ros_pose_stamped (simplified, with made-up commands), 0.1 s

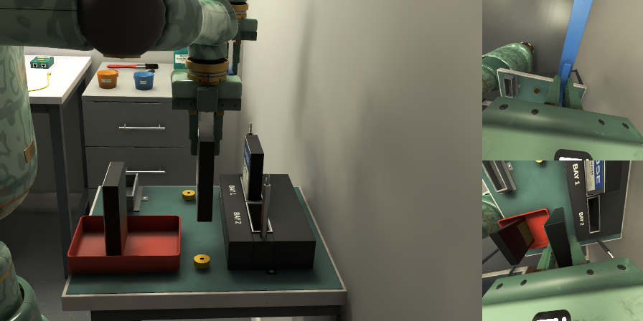R 457 -62 1017, 0 0 -100, 100 0 0, 26. L 529 325 1061, -1 1 -100, 100 0 -1, 11. Base. Camera 417 -915 1356, 11 91 -39, 99 -10 5
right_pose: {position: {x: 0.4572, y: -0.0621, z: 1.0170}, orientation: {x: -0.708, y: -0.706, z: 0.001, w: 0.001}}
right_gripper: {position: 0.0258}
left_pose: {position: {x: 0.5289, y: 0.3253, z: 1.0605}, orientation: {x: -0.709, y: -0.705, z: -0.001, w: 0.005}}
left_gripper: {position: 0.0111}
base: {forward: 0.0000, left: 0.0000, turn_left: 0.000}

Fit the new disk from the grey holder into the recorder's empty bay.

right_pose: {position: {x: 0.4692, y: -0.0624, z: 1.0185}, orientation: {x: -0.708, y: -0.706, z: 0.001, w: 0.000}}
right_gripper: {position: 0.0000}
left_pose: {position: {x: 0.5286, y: 0.3254, z: 1.0610}, orientation: {x: -0.709, y: -0.705, z: -0.001, w: 0.005}}
left_gripper: {position: 0.0003}
